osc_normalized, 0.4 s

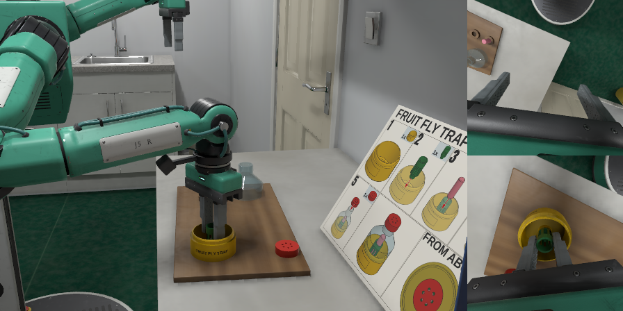R 352 -609 57, -1 -1 -100, -34 94 0, 25. L 415 -80 350, 0 0 -100, 0 100 0, 110. Camera 108 -1362 461, 34 89 -31, 94 -35 0

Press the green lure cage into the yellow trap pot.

[-0.001, 0.000, -0.016, 0.000, 0.000, 0.000, 0.74, 0.001, -0.002, 0.000, 0.000, 0.000, 0.000, -1.00]
